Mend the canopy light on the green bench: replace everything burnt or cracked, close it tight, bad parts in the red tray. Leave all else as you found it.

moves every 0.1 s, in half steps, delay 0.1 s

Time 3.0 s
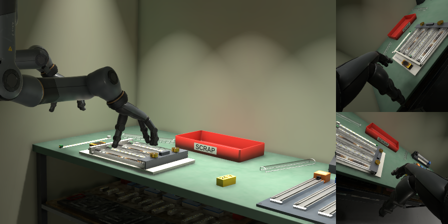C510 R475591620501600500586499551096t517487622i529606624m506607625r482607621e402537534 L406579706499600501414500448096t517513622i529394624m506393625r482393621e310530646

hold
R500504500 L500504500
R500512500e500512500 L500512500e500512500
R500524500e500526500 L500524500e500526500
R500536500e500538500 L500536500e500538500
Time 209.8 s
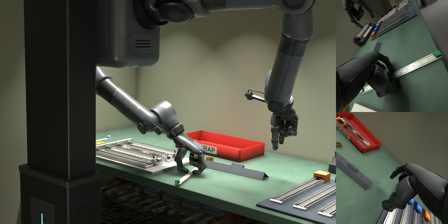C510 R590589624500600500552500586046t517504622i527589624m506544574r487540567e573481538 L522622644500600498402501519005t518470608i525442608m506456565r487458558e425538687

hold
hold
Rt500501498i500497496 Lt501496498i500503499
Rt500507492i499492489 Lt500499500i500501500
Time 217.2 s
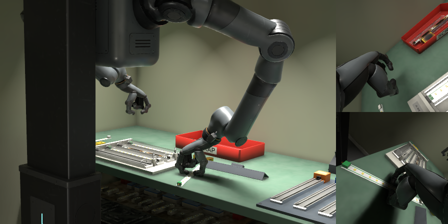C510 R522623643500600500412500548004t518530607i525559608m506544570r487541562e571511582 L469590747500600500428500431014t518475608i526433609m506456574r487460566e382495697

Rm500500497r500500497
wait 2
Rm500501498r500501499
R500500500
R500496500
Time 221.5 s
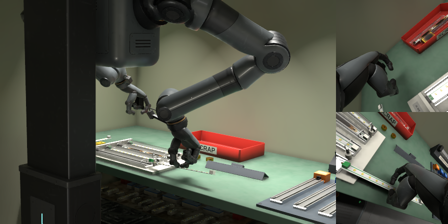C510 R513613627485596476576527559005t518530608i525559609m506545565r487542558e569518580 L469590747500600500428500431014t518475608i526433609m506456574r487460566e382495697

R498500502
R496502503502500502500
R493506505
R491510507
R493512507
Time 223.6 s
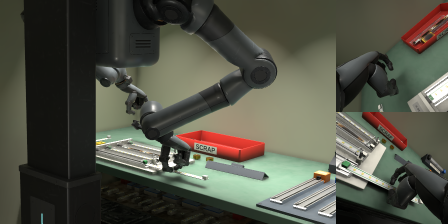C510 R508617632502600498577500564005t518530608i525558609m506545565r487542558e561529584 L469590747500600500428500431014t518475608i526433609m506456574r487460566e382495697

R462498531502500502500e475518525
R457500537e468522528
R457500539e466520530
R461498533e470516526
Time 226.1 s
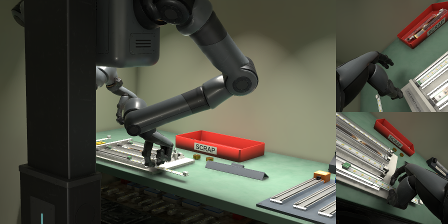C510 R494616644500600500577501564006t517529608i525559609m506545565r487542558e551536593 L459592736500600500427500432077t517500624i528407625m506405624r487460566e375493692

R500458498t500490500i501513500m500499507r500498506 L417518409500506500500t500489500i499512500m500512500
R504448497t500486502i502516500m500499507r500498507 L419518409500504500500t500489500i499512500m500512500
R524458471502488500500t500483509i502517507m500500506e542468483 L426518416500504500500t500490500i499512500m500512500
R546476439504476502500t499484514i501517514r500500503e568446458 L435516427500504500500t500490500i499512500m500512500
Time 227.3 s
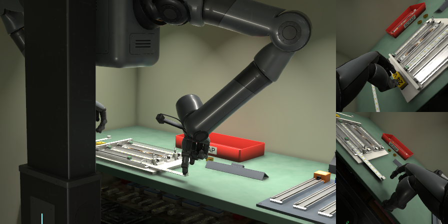C510 R521606608492599508538495593046t517504622i527589623m506544575r487540566e573504545 L433598706500600501423500437017t517471624i525438624m506437624r487460566e360483676

R504516497e497506492 Lt500499500i500499500
R504506502500500500500
hold
hold
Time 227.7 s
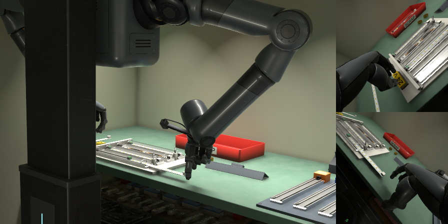C510 R522608606492599508536495593046t517504622i527589623m506544575r487540566e572504541 L433599707500600501423500437016t517470623i525437624m506437625r487460567e360483676

hold
hold
hold
R500512502 L500510502
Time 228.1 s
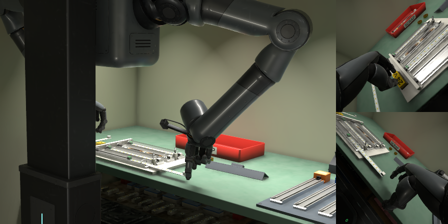C510 R522608606492599508536495593046t517504622i527589623m506544575r487540566e572504541 L433598707500600501423500437016t517469623i525437624m506437625r487460567e360483676

R498526502 L500522502500500498500
R494534503502500500500 L499534504e491544493
R489532507 L499542504502500498500e493552489
R482520514 L500542502e495550489
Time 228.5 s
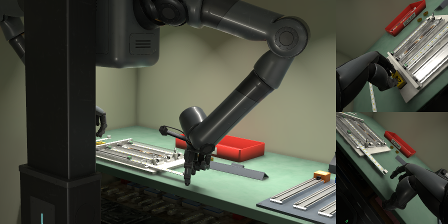C510 R521614607492599509536494593046t517504622i527589623m506544575r487540566e571508542 L433604707501600501423501437016t517469623i525437624m506437625r487460567e359488675

R473506523 L500536500e495538489
R464500530 L500528500e499534492
R457498537 L498526500e499524494
R447498550 L498528500e497524492
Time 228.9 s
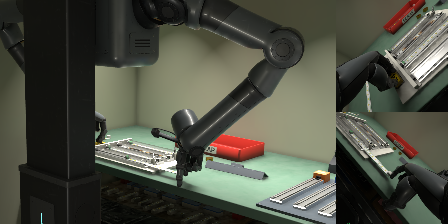C510 R515615612492599509536494593046t517504622i527589623m506544575r487540566e570514547 L433609708501600502423502437017t516471623i525437624m506437624r487460567e358496674

R442498559 Lm500499500e497522492
R438498561 Lt502498500
R438498561e477550554 Lt502497500m500501500
R438496559e473548557 Lt502493499i500501500m500503500r500500497
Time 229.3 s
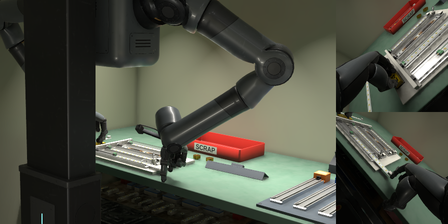C510 R502615623492599509536494593046t517504622i527589623m506544575r487540566e567525556 L433609708500600502423501437017t515471623i525437624m506437624r487460567e358496674

R440496557e469544552
R452498546e473534539 Lm500502499r500500497
R465498538e478524529 Li500502500r500500497
R476498529e483516520
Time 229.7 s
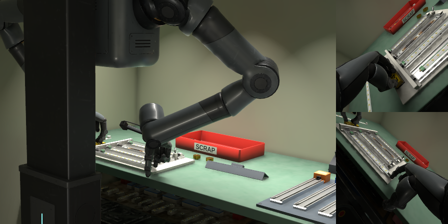C510 R491615632492599509536494593046t517504622i527589623m506544575r487540566e560534567 L433609708500600502423502437016t515471623i525437624m506440624r487460564e359496674

R481500522e488514517 Lr500500497
R481500520e488512515
R483498520e488510513 Lr500500497
R483500520e488510513
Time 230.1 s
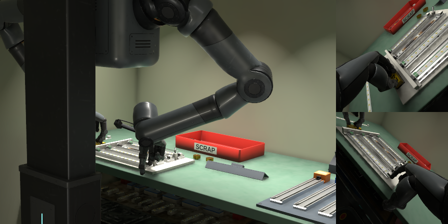C510 R487615636492599509536494593045t517504622i527587624m506544575r487540566e557537571 L433609708500600502423502437016t515471623i525438624m506440623r487460560e358496674

R477500521i500503500e488512515
R473500523e488510517 Lt502492499r500499499
R469498524i501508500
Ri501511500 L494526503t503493499r500498500
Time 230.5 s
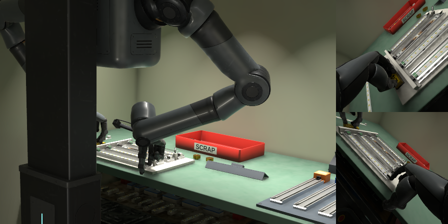C510 R487615638494599510539493592042t517504622i527581623m506544575r487540566e555539573 L434609707500600503423501437015t514471623i525439624m506440623r487459558e359496675

Ri501513500 Lt504494499m500499501r500499501
R481500510i501515500 Lt504495499i500499500m500498501r500500502
R494500499i502516500 Lt504496500r500501502
R507500491i502516499 L492526503r500501503
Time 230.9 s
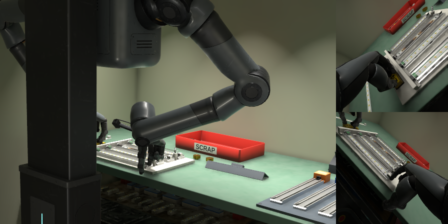C510 R487615637493599510539494592044t517504622i527584624m506544575r487540566e555539572 L434609707500600502422501437016t514471623i525439624m506439624r487458560e359496674

R518500488i501513498 L494526503t503495499
R517502490 L498526504t503494499i500502500m500501500r500499500
R510502497i500495500 Lr500499498
Ri499491501e503494504
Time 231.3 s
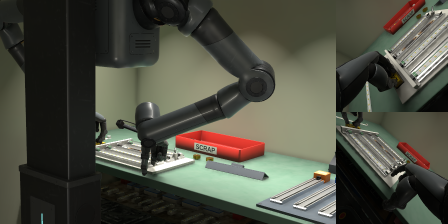C510 R489614634492599510536494593051t517504622i528599623m506544575r487540566e558536569 L433609707500600502423502437015t515470623i525438624m506439624r487459561e358496674

L498526504498500498500t503493499r500500498
Lr500500498
Ri500498500
Lt502494499
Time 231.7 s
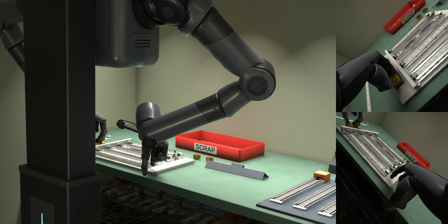C510 R489614634492599509536494593046t517504622i528590624m506544575r487540566e559536569 L433609707501600502423502437014t515470623i525439624m506440624r487458559e358496674

Lt502495499r500500501
R501502508 Li500500501m500499500r500500502
R501502510 L498526502t502496500i500499500
R500502512 L496526501t502494499i500499500
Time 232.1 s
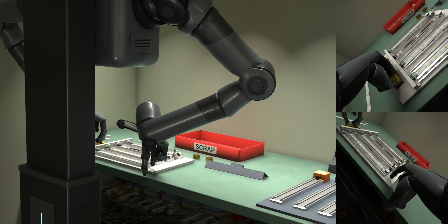C510 R489615634492599509536494593046t517504622i527589624m506544575r487540566e559536569 L434609707501600502422502437015t515471623i525440624m506439624r487458560e358496674

Li500499500
Lt503493499i500501500m500501500
Lr500500499
hold
R501492504 L498514504r500500498
R504478502 L498500504
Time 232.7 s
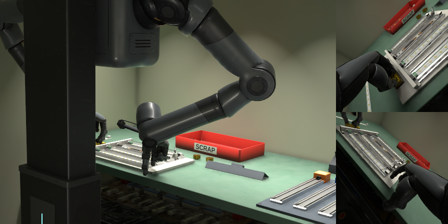C510 R489615635492599509536494593046t517504622i527589624m506544575r487540566e559536570 L433609707501600502422502437015t515470623i525439624m506440624r487458559e358496674

R506456503498500498500 L505472511
R508436501499500496500e520474503 L518446520t501497499
R511436507499490496500e526464513 L540446535t500505501i500497501m500497501r500501506
R518446520499478494500e531452522 L560464552
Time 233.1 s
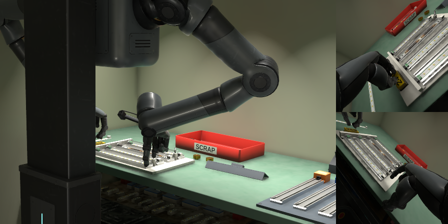C510 R490606635493599509536494593046t517504622i527589624m506544575r487540566e562532569 L434603710501600501422502437008t517464622i525440624m506440624r487458558e359490675

R529470544498460488500 L568482565r500501506
R538490563496444483500 L566494567r500501504
R543500572494436483500 L546508546
R543502572494434483500e524414564 L523518521r500500502
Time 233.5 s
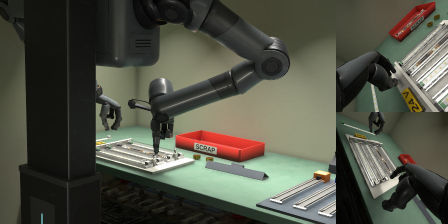C510 R496598643500600506508494600046t517504622i527589624m506544575r487540566e569520576 L447598722501600501423502437016t517469623i525437625m506437625r487460565e366490685

R542502568496434481500e513414572 L505514505
R542502568496434481500
R540504564496440483500
R535508557496448485500
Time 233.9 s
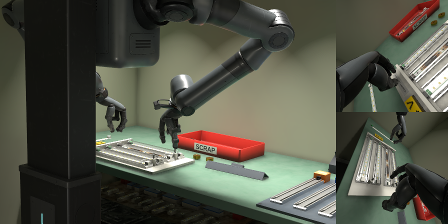C510 R506598659511599505460500591046t517504622i527589624m506544575r487540566e572502590 L450600725501600501423502437016t517469623i525437625m506437625r487460567e368494686

R522516535497468492500
R508522513
R500516498500498500500
hold
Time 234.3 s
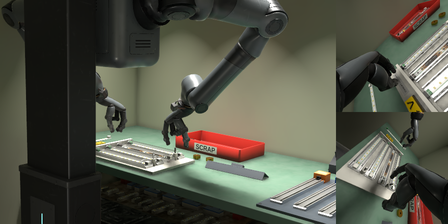C510 R511601667517598506438506578046t517504622i527589624m506544575r487540566e569496600 L450601725501600501423502437016t517469623i525437625m506437625r487460567e368494686

L500500498
R500502500
hold
hold
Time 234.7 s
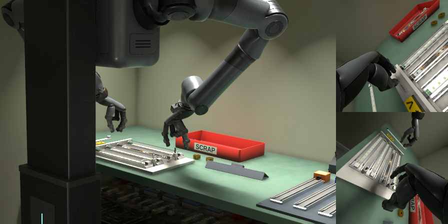C510 R511602667517598506438506578046t517504622i527589624m506544575r487540566e569496599 L450601725501600501423502437016t517469623i525437625m506437625r487460567e368494686

hold
hold
hold
hold
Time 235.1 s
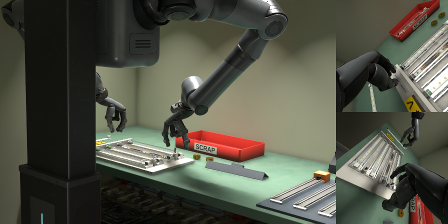C510 R511602667517598506438506578046t517504622i527589624m506544575r487540566e569496599 L450601725501600501423502437016t517469623i525437625m506437625r487460567e368494686

R498500498
R499500494
hold
hold
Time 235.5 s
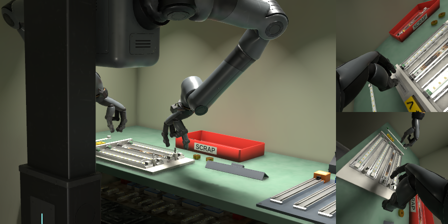C510 R511602666517598506438506578046t517504622i527589624m506544575r487540566e569497599 L450601725501600501423502437016t517469623i525437625m506437625r487460567e368494686

hold
R500510500 L500512502
R500520500498500502500 L498528504
R500528498 L496546503
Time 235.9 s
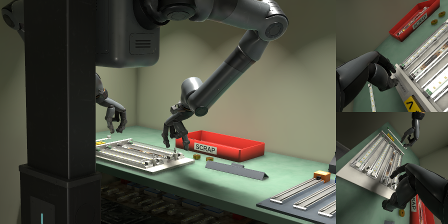C510 R511603666517598506438506578046t517504622i527589624m506544575r487540566e569497599 L450602725501600501423502437016t517469623i525437625m506437625r487460567e368495686

R498530498498500502500 L493558505500500502500
R498526498498500502500 L496556501
R500520498 L500544500
R504514497 L500532500
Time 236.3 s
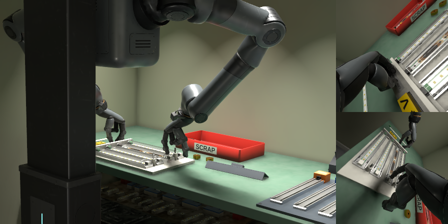C510 R511609666516599504438506578046t517504622i527589624m506544575r487540566e568502599 L449614726500600501423501437016t517469623i525437625m506437625r487460567e370505685

R507510493 L498526500
R516510488 L496528498
R520508488
R524508487i499494501 L496528499t500498501
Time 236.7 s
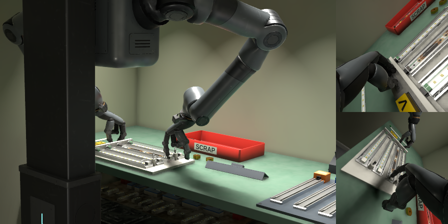C510 R512610663515599505438505578050t517504622i528596623m506544575r487540566e569504597 L450614726501600502423502437017t517470623i525437625m506437625r487460567e370508685

R526506483i499489502 Lt500498500i500501500m500501500r500500499
R529506481i498484502 Lt500494499i500503499m500503499r500500497
R526506483i499488501
R522508489i499490500 Lr500500497
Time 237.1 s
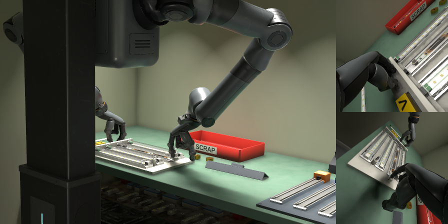C510 R517610660515599506438505578047t517504622i528591624m506544575r487540566e571504592 L449615726500600501423501437015t516469623i525438624m506439624r487460565e370507685

R517508492 Li500502500r500500497
R511506495
Lr500500497
Ri500496500
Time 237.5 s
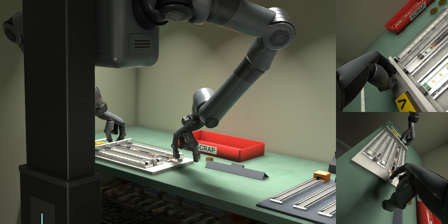C510 R519610657515599506438505578045t517504622i527586624m506544575r487540566e572503588 L449615725500600501423501437012t516469623i525440624m506440624r487460562e370507685

hold
R504506502i500497501 L498526502r500499498
R513506496i500498501 L498518502t501497500i500499500m500499500r500499499
R526506485e506492487 L498506502
R542508473498502498500i500497500e512488469 L499482504t501498500r500500501
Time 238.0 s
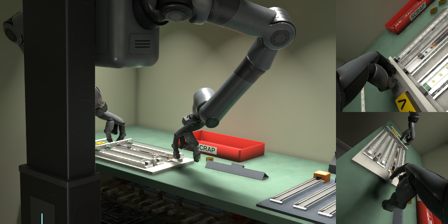C510 R520610657515599505438505578045t517504622i527588624m506544575r487540566e573503587 L449615725500600501423501437012t516468623i525439624m506440624r487459559e370507685

R553508460i500497500 L501456504t501500500r500500502
R563508452 L504438501t500503501i500498501m500498501r500502507
R565508450i499492500 L504436497r500501506
R563508450 L502452496r500500505
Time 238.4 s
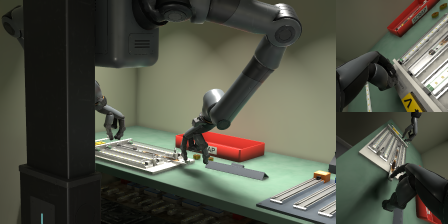C510 R528610650515599505438505578048t517504622i528592624m506544575r487540566e576501578 L449607726500600501423501437012t518467623i525439624m506439624r487459562e369500686

R561508451i499491500 L502472500
R558508453 L499488504r500500501
R556504455i499491500 L500498502
R545490463i499490501
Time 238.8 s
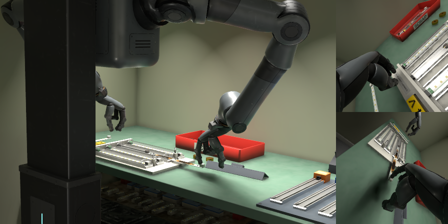C510 R540610640515599506438505578047t517504622i528592623m506544575r487540566e577499565 L449600726500600501423501437016t517469624i525437625m506437625r487460567e368493686

R531474476i499491501
R513466490i500500501
R502470498i501505500
R496482503i501506499
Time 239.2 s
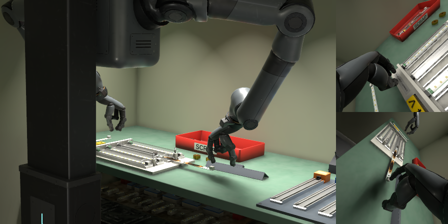C510 R547606635516599505438506579043t517504622i527582624m506544575r487540566e578493559 L450600726500600501423501437016t517469624i525437625m506437625r487460567e368493686

hold
hold
Ri500501500
hold
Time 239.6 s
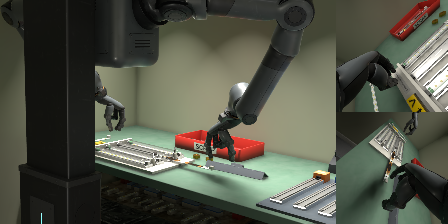C510 R546603635516599505439506579045t517504622i527588623m506544575r487540566e578490559 L449600726500600501423501437016t517469624i525437625m506437625r487460567e368493686

hold
Lt499501500i500498500
Lt499510502i501487503m500507494
Lt499523502i502477502m500518477
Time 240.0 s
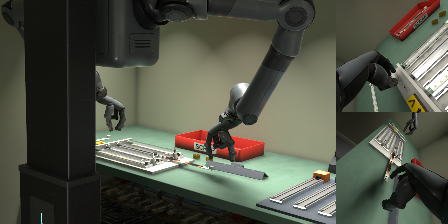C510 R546603635516599505439506579046t517504622i527589624m506544575r487540566e578490560 L449600726500600501423501437016t517469624i525437625m506437625r487460567e368493686

Lt500537499i503470500m500519461
Lt501531497i503473497m500509463
Li502480497m500502477
Lt500511497m500501491
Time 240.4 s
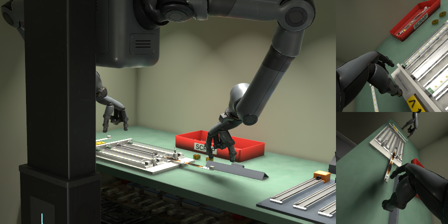C510 R546604635516599505439506579046t517504622i527589624m506544575r487540566e578491560 L449600726500600501423501437054t516502625i528406626m506457587r487460567e368493686

Lm500501494
Lm500500496
Li500499500m500499497
hold
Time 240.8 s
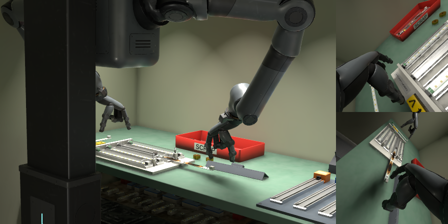C510 R546604635516599505439506579046t517504622i527589624m506544575r487540566e578491560 L449600726500600501423501437070t516512622i529395624m506457576r487460567e368493686

R500494500 L502496498t500489502i499508501
R502484500 L504488497500498500500t501484501i499512501
R510474497500508500500 L514484486500496500500t500483496i499511500
R529466494502524502500 L535490464500494500500t500486491i499507499e513500512
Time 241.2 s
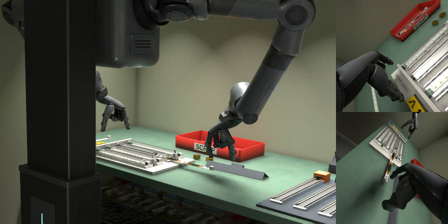C510 R546602635516599505439506579046t517504622i527589624m506544575r487540566e578489559 L450599726500600501423501436058t517504623i528403626m506456575r487460567e368492686

R552466487501540506500 L558496443500492500500t500487485i499507493e516518514
R571474481503554508500 L576496427500490500500t500488488i499511486
R583482478503564508500 L583498418500486502500t500489493i499511485
R588484477503570508500 L587498416500486502500t500491498i499510490
